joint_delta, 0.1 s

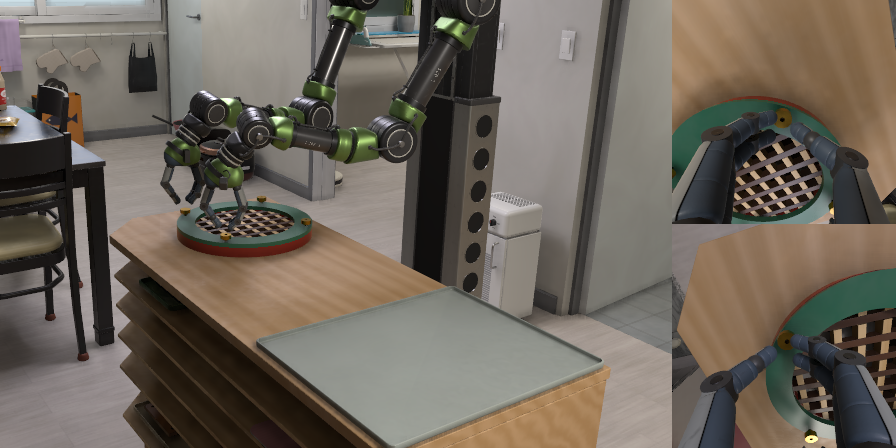R joints -7 19 87 -12 -68 -162, 644 -170 923, 0 0 -100, -99 17 0, 15, tips 0 -16 146, 12 16 147, -12 17 146. L joints -14 23 81 14 -66 158, 649 52 922, 0 0 -100, 82 -57 0, 15, tips 0 16 145, 12 -16 147, -12 -16 146. Torso joints 690. Base. Camera 1510 1632 1527, -57 -76 -32, -81 59 3

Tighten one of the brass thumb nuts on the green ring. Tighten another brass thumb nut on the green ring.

R503497491504515502496t500503499i500498499m500498500 L499500489500511498493t500493498i500504499m500505499 B500500500
